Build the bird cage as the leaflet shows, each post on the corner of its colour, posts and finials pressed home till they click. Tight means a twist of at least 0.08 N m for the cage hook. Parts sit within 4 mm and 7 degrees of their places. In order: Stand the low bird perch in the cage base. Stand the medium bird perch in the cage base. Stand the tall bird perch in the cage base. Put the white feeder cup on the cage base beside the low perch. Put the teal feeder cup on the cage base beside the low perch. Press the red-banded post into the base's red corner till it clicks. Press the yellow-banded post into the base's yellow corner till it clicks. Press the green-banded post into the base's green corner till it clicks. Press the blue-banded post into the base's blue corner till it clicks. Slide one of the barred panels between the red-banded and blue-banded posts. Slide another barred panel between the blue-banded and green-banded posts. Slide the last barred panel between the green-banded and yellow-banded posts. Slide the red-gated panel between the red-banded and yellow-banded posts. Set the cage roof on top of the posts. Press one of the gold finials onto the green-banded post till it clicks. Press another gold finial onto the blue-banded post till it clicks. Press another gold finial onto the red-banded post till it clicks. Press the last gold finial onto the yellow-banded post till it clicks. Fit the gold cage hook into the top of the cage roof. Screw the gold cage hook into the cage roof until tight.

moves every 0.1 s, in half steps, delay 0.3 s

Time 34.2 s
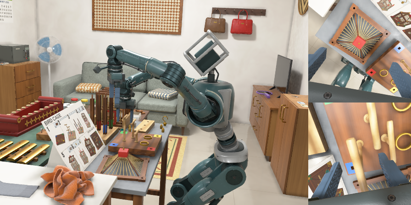C514 R464636668501600501598499483064e511570724 L458588592500600500468500595110e520550554

R508486568506480501500e520486551
R513514593506472501500e521500573
R515530605507468503500e527504582
R515530607509468503500
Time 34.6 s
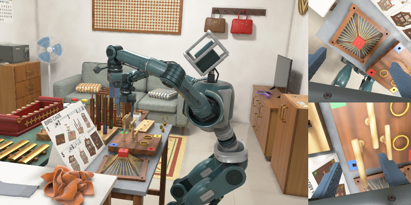C514 R465627673500600502599501488064e515565730 L458588592500600500468500595110e520550554

R515530605509468503500
R515532607508468501500
R515532607508468501500
R513530607509468503500
